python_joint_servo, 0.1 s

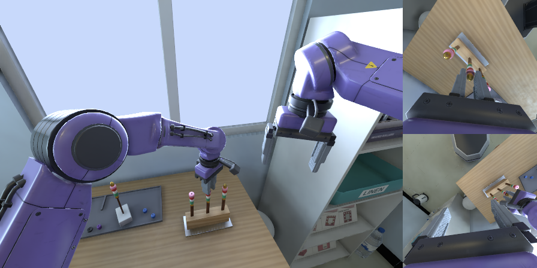R joints 140 24 69 80 90 125 -172, 478 -100 449, 0 0 -100, 0 100 0, 94. L joints 138 -2 22 82 4 -69 108, 559 99 215, 0 0 -100, -89 45 0, 21. Torso joints 719. Base. Camera 138 22 699, 83 21 -51, 24 -97 0
right.servo_j([2.439, 0.424, 1.199, 1.396, 1.567, 2.173, -3.008])
right.gripper.move(0.094)
left.servo_j([2.409, -0.036, 0.384, 1.423, 0.068, -1.209, 1.884])
left.gripper.move(0.021)
torso.move(0.719)
base.move(0.000, 0.000, 0.000)

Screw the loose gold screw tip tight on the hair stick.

right.servo_j([2.438, 0.423, 1.199, 1.395, 1.567, 2.173, -3.008])
left.servo_j([2.421, -0.068, 0.349, 1.423, 0.122, -1.200, 2.014])
